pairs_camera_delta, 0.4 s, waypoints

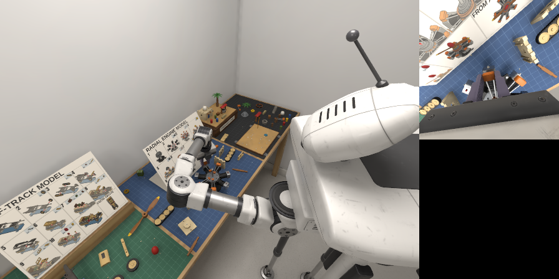R -25 129 1159, 0 71 71, 88 -33 34, 25. Base. Camera 965, -3 -76 -65

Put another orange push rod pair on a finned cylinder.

position x=+0 y=+3 z=+3 rotation rx=+0.0 ry=+0.0 rz=+0.1 grip=-6 | base forward=+0 left=+0 turn_left=+0.0
